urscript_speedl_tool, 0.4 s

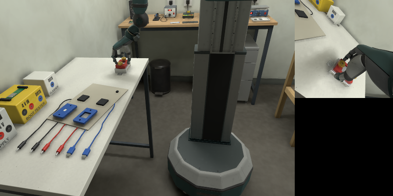R -162 425 1045, 0 100 0, -99 0 14, 32, tips 15 15 125, 15 79 125, 6 44 74. Base. Camera 1334, -4 53 85, 100 7 0

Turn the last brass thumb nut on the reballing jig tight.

speedl(in_tool([-0.038, -0.046, 0.000, 0.00, 0.00, 0.08]), a=5)
rq_move(170)
set_thumb([0.000, 0.000, 0.000])
set_index([0.000, 0.000, 0.000])
set_middle([0.000, 0.000, 0.000])
set_base([0.000, 0.000, 0.000])
